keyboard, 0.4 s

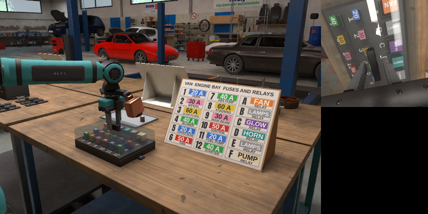R -196 379 1020, -1 100 1, 63 0 77, 37. Base. Camera 483, 0 28 96, 100 1 0

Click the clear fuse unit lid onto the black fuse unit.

> d1 r59 s1 z13
